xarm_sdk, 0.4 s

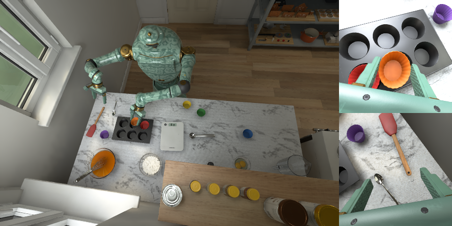R 517 -392 1013, 47 -17 -87, -36 -93 -1, 91. L 639 -109 950, 51 -35 -78, -55 -83 1, 56. Base. Camera 1008 290 2055, -38 -12 -92, -12 99 -8
right.set_servo_cartesian([516.9, -392.5, 1012.8, -179.3, -30.1, -21.5])
right.set_gripper_position(703)
left.set_servo_cartesian([638.9, -108.8, 949.5, 179.2, -38.4, -33.0])
left.set_gripper_position(435)
base.move(0.0, 0.0, 0.0)

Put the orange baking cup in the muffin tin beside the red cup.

right.set_servo_cartesian([516.7, -392.3, 1013.0, -179.2, -30.1, -21.5])
left.set_servo_cartesian([637.2, -125.8, 946.9, 179.2, -38.6, -33.8])
left.set_gripper_position(426)
base.move(0.0, -0.2, 0.0)
